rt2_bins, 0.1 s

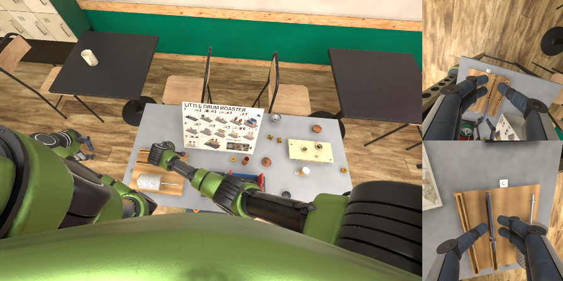R 351 241 102, -12 0 -99, -99 0 12, 16, tips 0 -17 145, 12 16 146, -12 16 147. L 306 557 282, 0 0 -100, 98 19 0, 15, tips 0 17 145, 12 -16 147, -12 -16 147. Base. Camera 91 9 1007, 40 4 -91, 10 -100 0

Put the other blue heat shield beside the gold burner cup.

0 128 128 121 128 128 128 223 128 128 128 128 128 128 128 128 128 128 128 128 128 128 128 224 128 128 128 128 128 128 128 128 128 128 128 128
